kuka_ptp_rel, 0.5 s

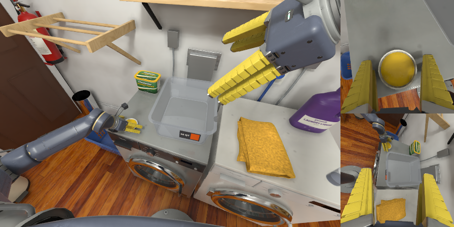R joints 96 32 -39 143 -124 122 -13, 373 -76 485, 45 52 -72, 89 -24 38, 110. L joints 25 55 -43 121 -161 74 8, 551 281 16, 55 -25 -79, -42 -91 0, 110. Camera 99 8 634, 67 7 -74, 10 -100 0

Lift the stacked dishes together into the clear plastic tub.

L: PTP_REL {A1 -0.02, A2 -0.03, A3 0.05, A4 0.01, A5 -0.05, A6 -0.01, A7 0.07}
L: GRIP(73.0)
